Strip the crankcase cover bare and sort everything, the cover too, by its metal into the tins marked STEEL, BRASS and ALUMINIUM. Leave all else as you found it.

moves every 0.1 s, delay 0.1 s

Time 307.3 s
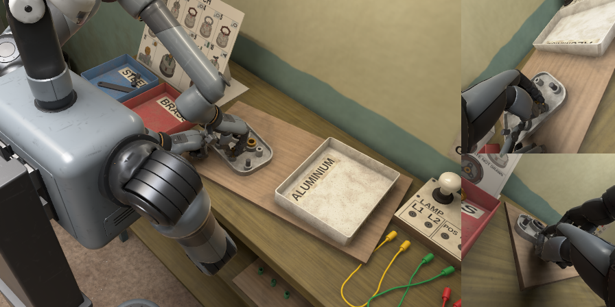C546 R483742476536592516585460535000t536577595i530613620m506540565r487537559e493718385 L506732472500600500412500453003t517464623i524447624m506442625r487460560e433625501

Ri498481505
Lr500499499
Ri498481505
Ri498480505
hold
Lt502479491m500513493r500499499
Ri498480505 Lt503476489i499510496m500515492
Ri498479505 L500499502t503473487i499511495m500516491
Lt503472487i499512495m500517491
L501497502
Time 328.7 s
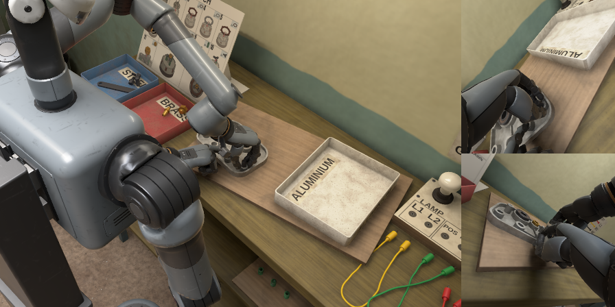C546 R490742462537592517585460535000t536577595i530611620m506540565r487537559e486721364 L513733463500600500414500449014t517469624i525439625m506439625r487460567e440630498

Lt500494499i499507499m500501499
Lt500497499i500503499m500503498
Lt502486495i499507497m500508496r500500499
Lt503477491i499511495m500512495r500500497
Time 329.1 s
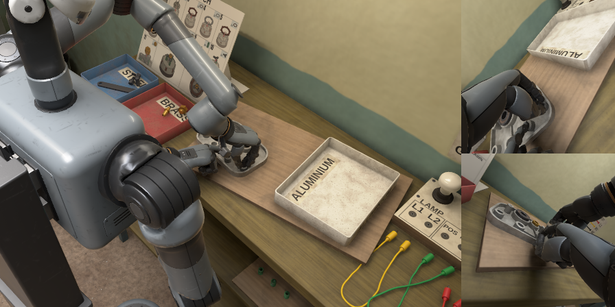C546 R490742462537591517585460535000t536577595i530611620m506540565r487537559e486721364 L513733463500600500414500449006t516465624i524443625m506442624r487460567e440630498

Ri498481504 Lt503480492m500509496
Ri498480504 Lt503478492i499513495m500509496r500500497
Lr500500497
Lr500500497
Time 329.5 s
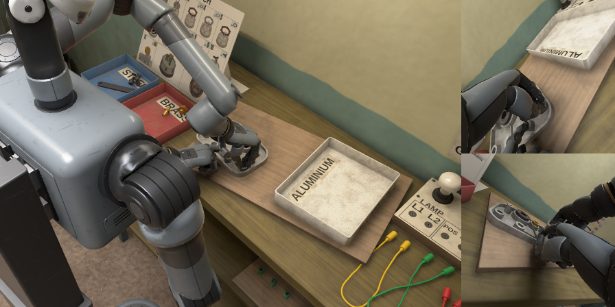C546 R490742462537591517585460535000t536577595i530610620m506540565r487537559e486721364 L513733463500600500414500449003t517464623i524443625m506444624r487460563e440630498

Ri498480505 Lr500500497
hold
Lt503479491r500499497
hold
L500499501
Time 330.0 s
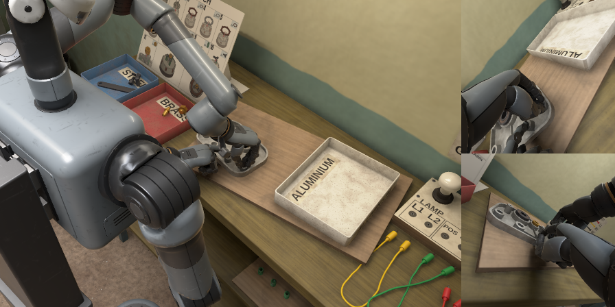C546 R490742462537591517585460535000t536577595i530611620m506540565r487537559e486721364 L513733463500600500414500449003t517463623i524443625m506444624r487459559e440630498

Ri498479505 L500498501r500499499
L501497501t503478491i499514494m500510495r500499499
L501495501t503475489i499516493m500511494r500499499
Ri498479506 L500495501t504472487i499516493m500513493r500499499
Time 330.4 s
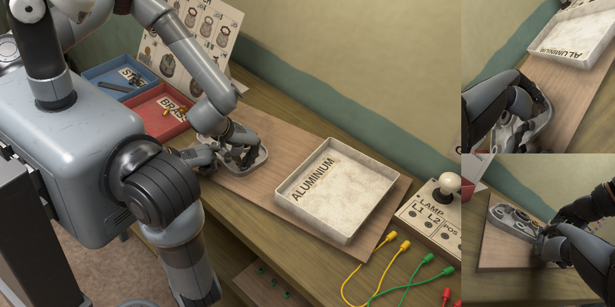C546 R490742462537591517585460535000t536577595i530610620m506540565r487537559e486721364 L513732463500600500414500449002t517463623i524444625m506444624r487458557e440630498

L500497500t504473488m500512494
L500498500t503480492i499512495m500509495
L500498500
R499508500i498480505 L500497501
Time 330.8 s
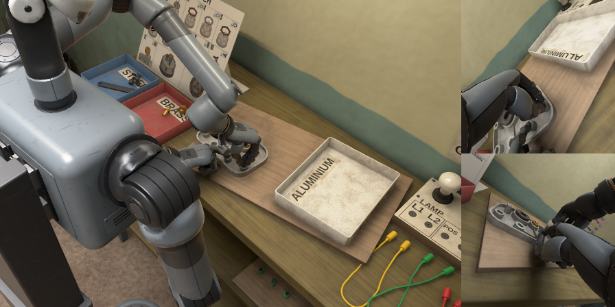C546 R490742462537591517585459535000t536577595i530610621m506540565r487537559e486721364 L513731463500600500414500449002t516463623i524444625m506444624r486457556e440629498

L500496501
L500496501
L500496501
L501495501
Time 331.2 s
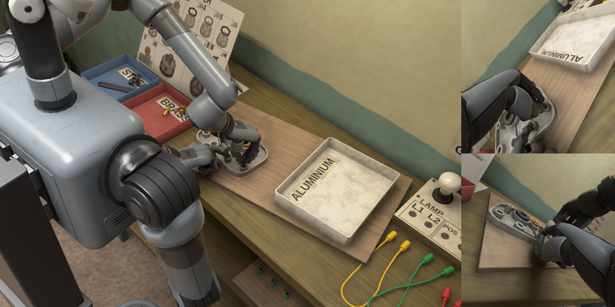C546 R490742462537591517585459534000t536577595i530610621m506540565r487537559e486721364 L513729463500600500414500449002t517463623i524444625m506444624r486457556e439628498

Ri498481504 L501494501
hold
hold
Ri498480504 L500500501
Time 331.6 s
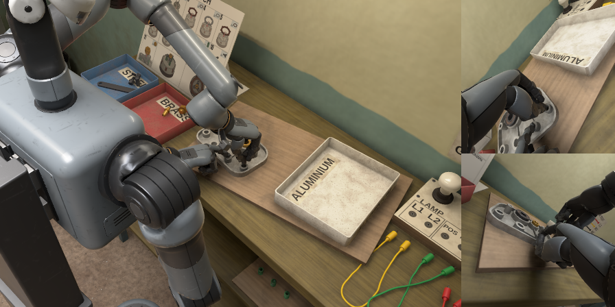C546 R490742463537591517585459534000t536577595i530610620m506540565r487537559e486721364 L513727463500600500414500449002t517463623i524444625m506444624r486457556e438627498

hold
Ri498480505 L500499501
L500494501
R499507500 L500487501
R499502500 L501481502
R499496500 L500478506
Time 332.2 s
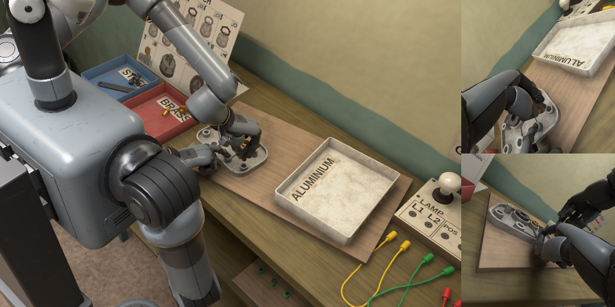C546 R490742462537591516585460535000t536577595i530610621m506540565r487537559e486721364 L513723463500600500414500449002t517463623i524444625m506444624r486457556e437625498

R498491500 L499478520
R498488499 L496481535500499500500
R500482498498497502500i499488502 L488488546501494500500e472488511
R503476497497492502500i499495501 L479495550503488499500
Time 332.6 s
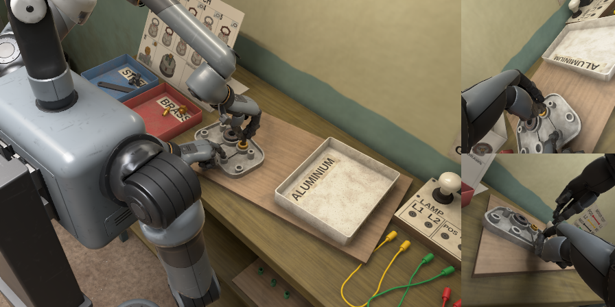C546 R489737462535593515585462536000t536577595i528592625m506540565r487537559e485722365 L512714474500600500415500448002t517463623i524444625m506444624r486457556e430619501

R513473496493480505500i501510498e526494489 L468499546505480499500
R523473496489468508500i501513497e540489480 L459501539506472498500t503479492i499513495m500510495
R530479499490462508500i501514497e546482474 L456501535508467496500t503476490i499515494m500512494
R534488504493461508500i501511497e548476474 L455501535509464495500t504473488i499516493m500513493
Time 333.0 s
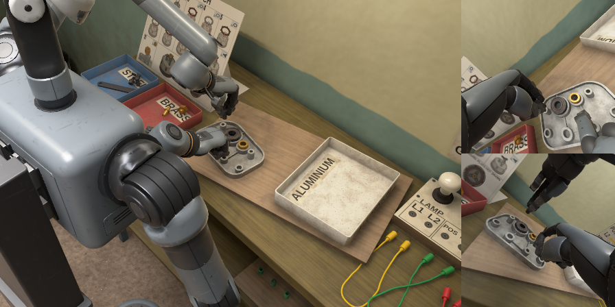C546 R498725461519597513564478574000t536577595i529602623m506540565r487537559e501717357 L495714496502600509443509419002t516463623i524444625m506444624r486457556e417615506

R536494509494462508500i501508498e544474479 L455501534508462494500t504471487i499517493m500514493
R536497513496464508500e526483489 L456502533508461493500
R532501516499469507500e513492499 L457502534509460491500t504472487i499517492
R526507515500477506500e514492504 L457502532508460490500
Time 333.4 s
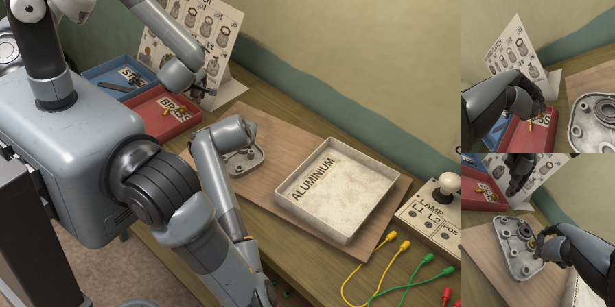C546 R512724466500599512518488598000t536577595i530610621m506540565r487537559e514709351 L476715512504597522498522403002t516462623i524444625m506444624r486457556e413618508

R516510509500487504500e510493502 L457501532508460488500
R506511503e501499498 L457502532508461487500
R501509500 L455502532508461486500
R499504499 L455502533508462485500
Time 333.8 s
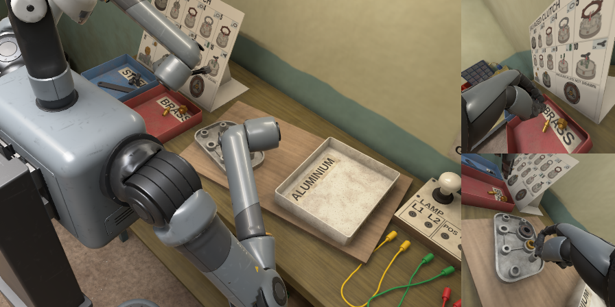C546 R517728468495599512507488599000t536577595i530610621m506540565r487537559e516708352 L457715527506593536558526422002t516462623i524445624m506444624r486457556e405623511

L454502534507464484500
L454502536506466483500
L453502536506469484500
L453502535505474485500
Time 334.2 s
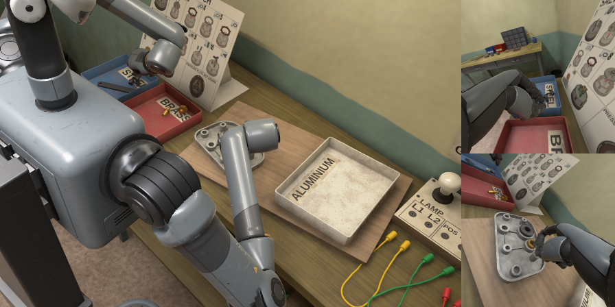C546 R516728468495599512508488599000t536577595i530610621m506540565r487537559e516708351 L439716541507588546590514460002t516462623i524445624m506444624r486457556e393626513

L453502535504481488500
L454503535502487493500t504477490i499513494m500512493e465497491
L456507534501493497500t503481492i499512495m500510494
L461514532t503479492i499513495m500511494
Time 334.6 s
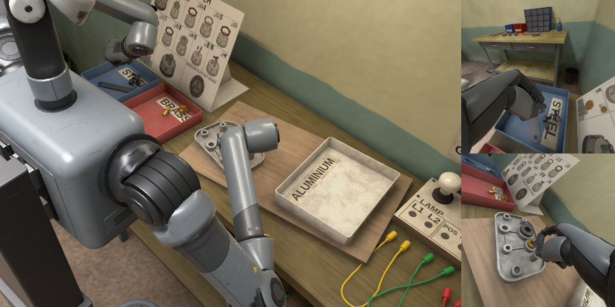C546 R516728468495599512508488599000t536577595i530610621m506540565r487537559e516708352 L416718559507585552599500486002t517463623i524444624m506444624r486457556e374626510

L474527521t503476490i499514494m500512494
L489536509500501500500t504473488i499516493m500513493
L499533502t504472487i499517492m500514492
L502525499
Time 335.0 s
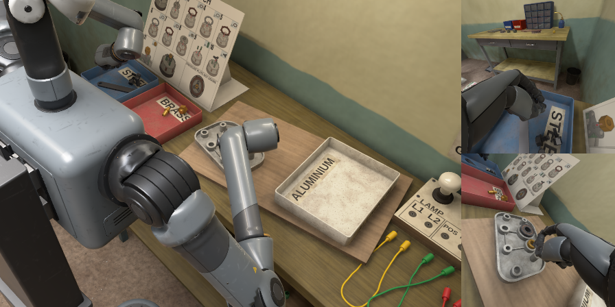C546 R516728468495599512508488599000t536577595i530610621m506540565r487537559e516708352 L409730565507585552599500486002t517463623i524444625m506444624r486457556e373631511

L501517498
L500511499t503478491i499513495m500512494
L500505499t503481493i499512496m500510495
L500502500i499512495
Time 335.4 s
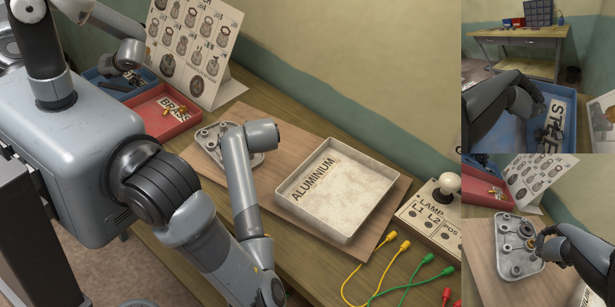C546 R516728468495599512508488599000t536577595i530610621m506540565r487537559e516708352 L410736565507585553599500486002t517463623i524444625m506444624r486457556e377635513

R500500500 L500500500
hold
hold
hold
hold
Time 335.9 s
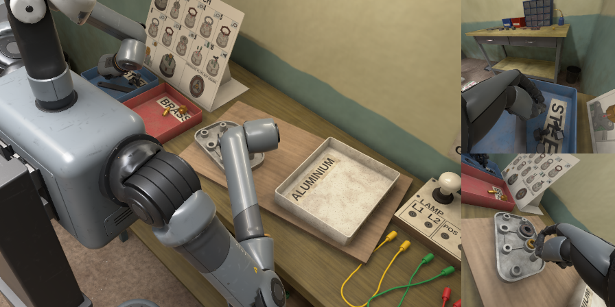C546 R516728468495599512508488599000t536577595i530610621m506540565r487537559e516708352 L409737565507585552599500486002t517463623i524445624m506444624r486457556e377635513

L500500499
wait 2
Lt502484494i499509496m500508496
Lt501494498i500504499m500503499
Lt500501500i500499500m500499500
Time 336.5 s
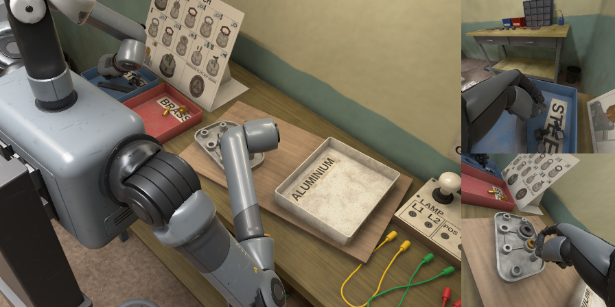C546 R516728468495599512508488599000t536577595i530610621m506540565r487537559e516708352 L409737565507585552599500486003t517464623i524444625m506444624r486457556e377635513

Lt500501500i500499500
Lt500501500i500499500m500498500
Lt500502500i500498500m500498500
Lt500505500i501494500m500495500r500500501
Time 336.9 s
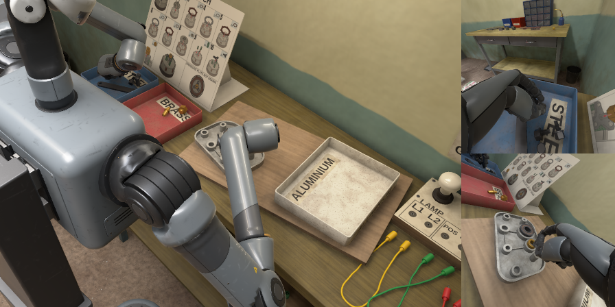C546 R516728468495599512508488599000t536577595i530610621m506540565r487537559e516708352 L409737565507585552599500486007t516466623i524442625m506442624r486457556e377635513

Lt500508500i501488500m500489500r500501505
Li501492500m500491500
Lm500495500r500501505
Lr500501505
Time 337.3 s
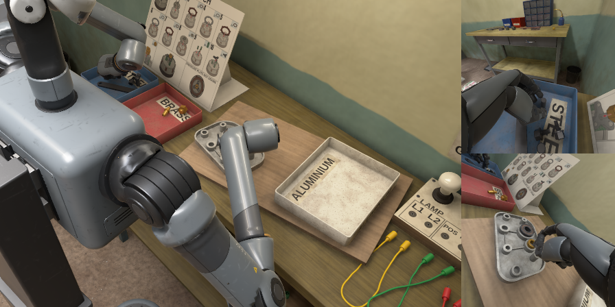C546 R516728468495599512508488599000t536577595i530610621m506540565r487537559e516708352 L409737565507585552599500486025t516473623i525432625m506432624r487458561e377635513

Lr500501505
L499499500
L499494500
L500488500
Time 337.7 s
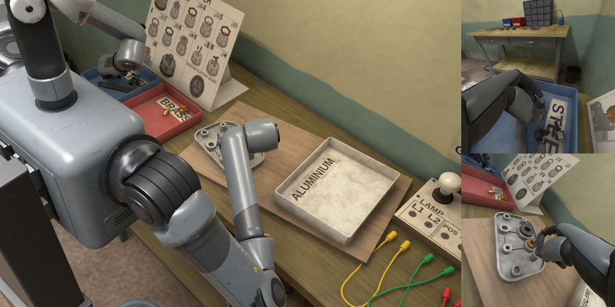C546 R516728468495599512508488599000t536577595i530610621m506540565r487537559e516708352 L409736565507585552599500486025t516474623i525432625m506432624r487459566e377635513

L501483499
L500480499
L500476500
L500472500e489486493
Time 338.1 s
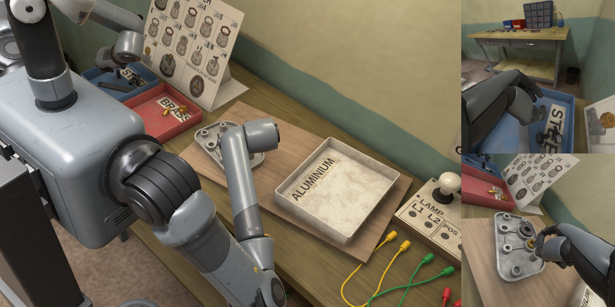C546 R516728468495599512508488599000t536577595i530610621m506540565r487537559e516708352 L409727565508585552599500486025t516474623i525432625m506432624r487459566e372630510

L500472500e490486493
L500475500
L500485500
hold
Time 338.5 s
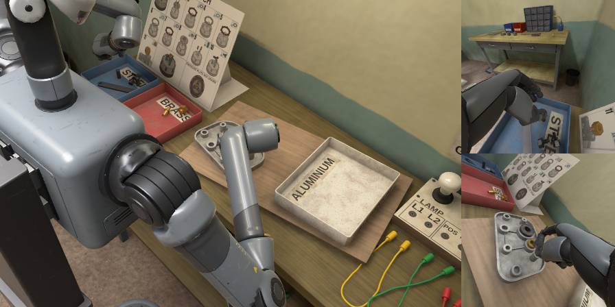C546 R516728468495599512508488599000t536577595i530610621m506540565r487537559e516708352 L409717565508585552599500486025t516474623i525432625m506432624r487459566e368626508

L500500501
hold
hold
hold
Lt500501500i500499500m500501500
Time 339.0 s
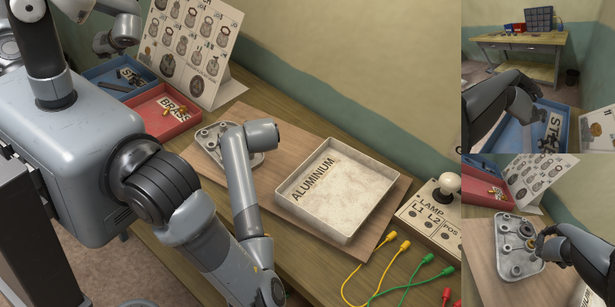C546 R516728468495599512508488599000t536577595i530610621m506540565r487537559e516708352 L409717565508585552599500486025t516474623i525432625m506432624r487459566e368626508

Lt500508502i501490502m500508495
Lt500521502i502478502m500518481
Lt501530500i503472500m500520466
Lt501529497i503476498m500512463
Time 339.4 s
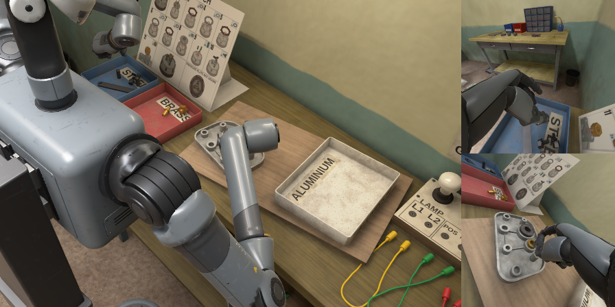C546 R516728468495599512508488599000t536577595i530610621m506540565r487537559e516708352 L409717565508585552599500486040t516488626i527416627m506447611r487459566e368626508

Lt501519496i502484497m500506475
hold
Lt500504499m500502493
hold
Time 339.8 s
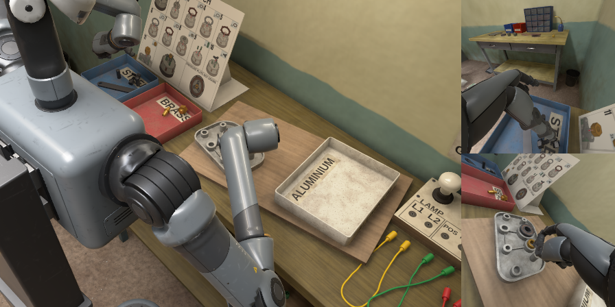C546 R516728468495599512508488599000t536577595i530610621m506540565r487537559e516708352 L409717565508585552599500486070t517512622i529395624m506456578r487459566e368626508

Lm500500497
hold
hold
R498506498500501500500 L505499496500501501500t500495501i500505501
R495511496500502500500 L511500492499502502500t500490502i499510501
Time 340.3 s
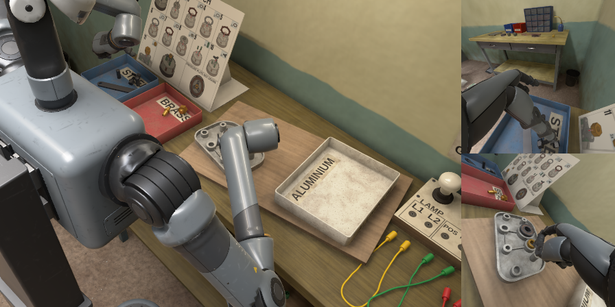C546 R516728468496599512508488599000t536577595i530610621m506540565r487537559e515708351 L409717565507585552599500486070t517513622i529396624m506456575r487459566e369626508

R494514495501504500500 L517500488499504503500t500489501i499511500
R495514496501505500500 L522501484498506504500t499488499i499509499
R496513497500504500500 L530501478497509505500t500489494i500509493
R498511499 L538501473495513507500t500487486i499512486
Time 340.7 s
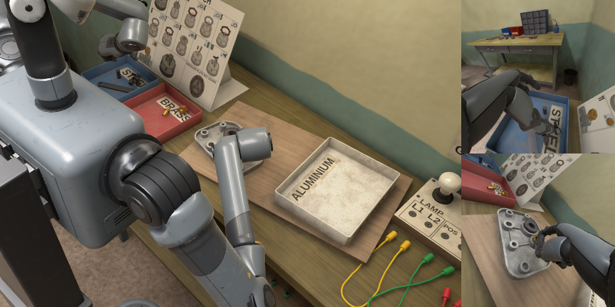C546 R514734466496599513514488598000t536577595i530610621m506540565r487537559e510710348 L418717559507587550597505478048t517498623i528410625m506456575r487459566e375626510

R499510499500501500500 L544501469494517510500t500489494i499507498e535498508
R500510500i500499500 L548502467493520511500t500489498i499509499m500500498r500500498e540496506
R500509501 L550503467492522512500t500499496i500501494m500499500r500501500e540497504
L549503468491524512500t500498498i500503497m500500499
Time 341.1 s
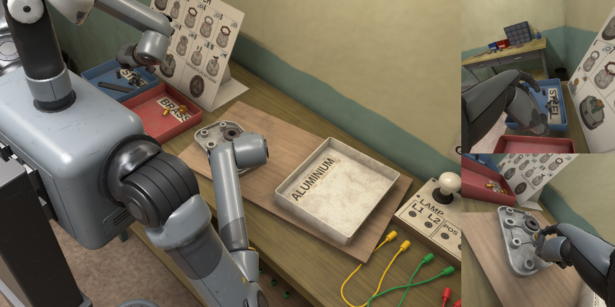C546 R514736466497599516515485598000t536577595i530613620m506540565r487537559e508711347 L438718543506592540586516452027t517483615i526423618m506456574r487459565e392625513

L549503468490526511500t501490497i500509498m500500498r500500498
Ri500495501 L549502468490527510500t500502500i500498500m500500501r500500501
Ri499495502 L550502468490527508500t500497499i500503497m500500499r500500499
Ri499494502 L550503467490527507500t500507498i501492498m500500502r500500502
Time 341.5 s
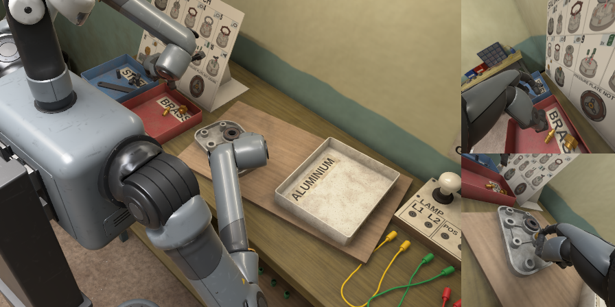C546 R514736466497599517515484598000t536577595i530613619m506540565r487537559e508711347 L459718527503597525557519420024t518481612i526426614m506456574r487460566e407625512

Ri499495502 L549503468490527506500t500502499i500498500m500500501r500500501
Ri499494502 L550503468490527505500t500495498i500505499m500500498r500499498
L550503468490525504500t500502500i500500499m500500501r500500501
L550503468490523503500t500498500i500502499m500500499r500500499
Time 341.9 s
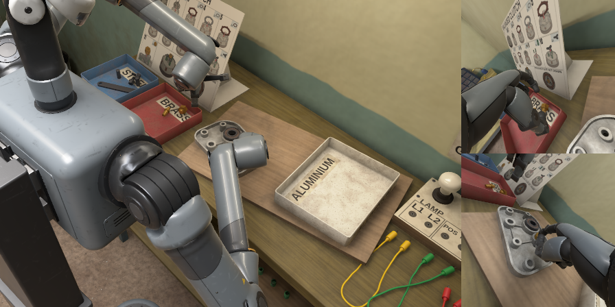C546 R514736466497599517515484598000t536577595i530613619m506540565r487537559e508711347 L481720512500600510518510402023t518481610i526426612m506456573r487459565e419625509

L548503469491520502500t500496499i500504498m500500497r500500497
Ri499494503 L544504471493517501500t500495499i500505498m500500497r500500497
Ri499493503 L535509478495512500500t500497498i500503497m500500497r500500497
L524514485496508499500t500506498i501494499m500500504r500500504
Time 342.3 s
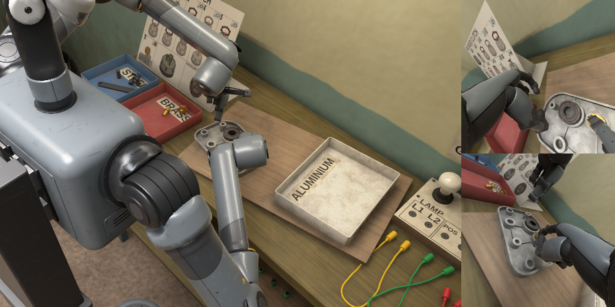C546 R514736466497599517515484598000t536577595i530613619m506540565r487537559e508711347 L500721497498600499489498401019t518478609i526429610m506456571r487460563e430629504

Ri499491504 L512518494498504499500t500509500i501491501r500500504
Ri499490504 L504518499499502499500
L500512502
hold
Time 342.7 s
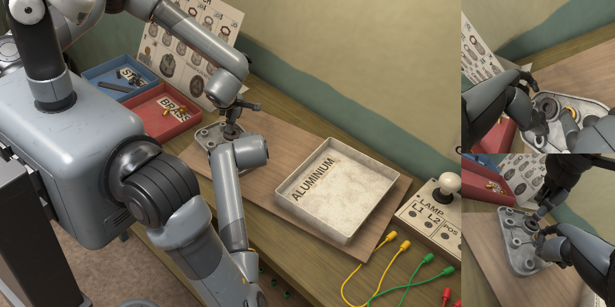C546 R514736466497599517515484598000t536577595i530612620m506540565r487537559e508711347 L505728494498600496483496401031t518486609i527421610m506456575r487460566e433634503

Ri499491503
hold
Ri499490503 L501500501
hold
Ri499489503 L500504500500501500500
L499510499500504500500
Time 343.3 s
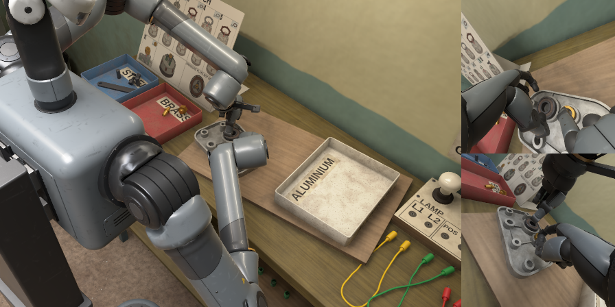C546 R514736466497599517515484597000t536577595i530611620m506540565r487537559e508711347 L505728494498600496484496401031t518486609i527421610m506456575r487460567e433634503

L498514498500505500500
L499515498500504500500
Ri499489504 L500514499
L500511500
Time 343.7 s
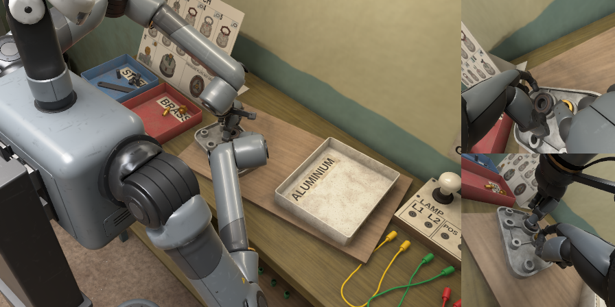C546 R514736466497599517515484597000t536577595i530611620m506540565r487537559e508711347 L504733493498600496478496403031t518486609i527421610m506456575r487460567e434636504

Ri499488504 L500507501t500495499i500505499
Li500501500
hold
Lt500495499i499506498m500500499r500500499
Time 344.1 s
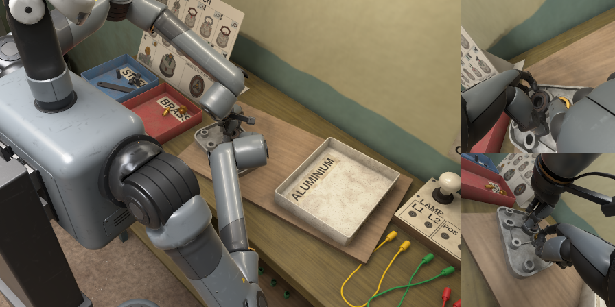C546 R514736466497599517515484597000t536577595i530611620m506540565r487537559e508711347 L504736493498600497478496403029t517484608i527422610m506456575r487460567e434638503

Ri499488504 Lt501488498i499514496m500500497r500500497
Ri499487504 Lt501481496i498520493
Lm500500497r500500497
Lt502480494i498520492m500500497r500500497
R500508499 Lm500500497r500500497
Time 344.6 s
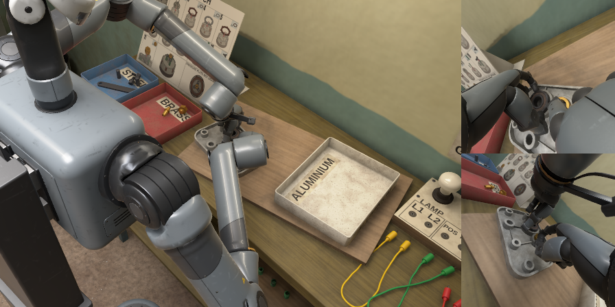C546 R514736466497598517515484597000t536577595i530611621m506540565r487537559e508711347 L504737493498600496478496403026t516482608i527423609m506456571r487460563e434638503

Lt504481494m500500497r500500497
Lm500500497r500500497
Ri499487503 L500500500
L500499500m500500497r500499498
